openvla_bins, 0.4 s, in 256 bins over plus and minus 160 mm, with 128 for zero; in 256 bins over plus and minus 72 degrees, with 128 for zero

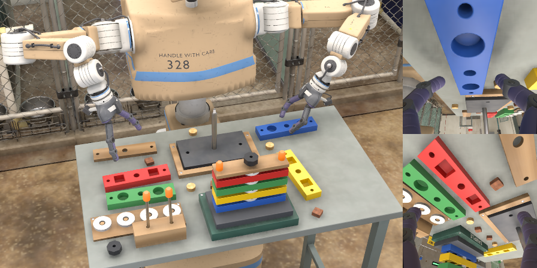R -219 20 1817, 38 80 47, 37 -60 71, 126, tips 0 -74 146, 0 74 147. L 284 -41 2028, -56 73 40, 26 61 -74, 68, tips 0 42 147, 0 -42 147. Base. Camera 2168, -1 -77 -64

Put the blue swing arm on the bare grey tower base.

128 128 128 128 128 128 255 128 128 128 128 128 128 128 140 138 128 127 129 64 128 121 126 128 137 126 128 128 128
